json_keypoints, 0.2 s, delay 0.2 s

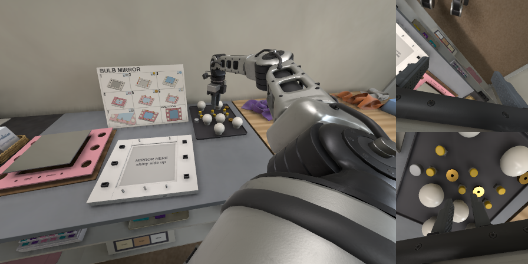R 462 -599 91, 0 0 -100, 12 -99 0, 30. L 292 199 397, 0 0 -100, 0 100 0, 110. Base. Head -48 39. Camera 98 -63 430, 52 -57 -63, -74 -68 0
{"right": {"points": [462.7, -599.3, 210.7, 459.5, -574.6, 90.7, 465.3, -624.3, 90.7]}, "left": {"points": [292.0, 199.0, 516.5, 292.0, 263.9, 396.5, 292.0, 133.9, 396.5]}, "base": [0.0, 0.0, 0.000], "head": [-0.830, 0.688]}

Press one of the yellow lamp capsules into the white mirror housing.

{"right": {"points": [462.5, -599.4, 173.9, 459.2, -574.6, 53.9, 465.1, -624.3, 54.0]}, "left": {"points": [292.1, 199.1, 516.3, 292.1, 264.0, 396.3, 292.1, 134.0, 396.4]}}
